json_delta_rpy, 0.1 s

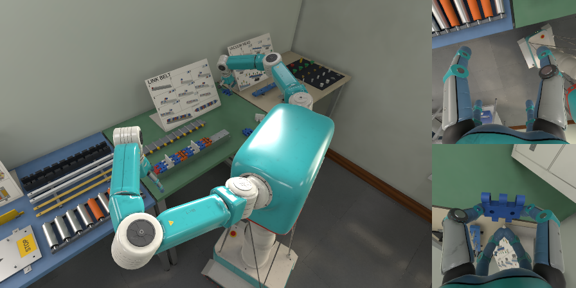R 546 -562 99, -3 -38 -92, 68 -69 26, 39, tips 0 -47 123, 40 0 123, 0 6 114, -5 0 113. L 368 363 252, 0 0 -100, 27 -96 0, 126, tips 0 73 123, 73 0 123, 0 -73 123, -73 0 123. Base. Camera -107 670 951, 37 -61 -70, -84 -53 2

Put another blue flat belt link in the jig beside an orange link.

{"right": {"position": {"x": -8.2, "y": 20.9, "z": 9.8}, "rotation": {"roll": 0.4, "pitch": -0.2, "yaw": -1.3}, "grip": 0.19}}
